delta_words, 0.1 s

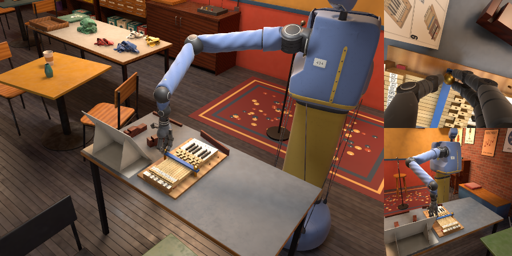R -134 1197 1593, 0 100 0, 45 0 89, 15, tips 0 -19 177, 15 18 178, -15 18 178. Base. Camera 1293, 1 55 84, 100 -2 0

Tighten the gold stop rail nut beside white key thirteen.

R left 1 cw 24 close 15t500510496i500494498m500493498 B500500500
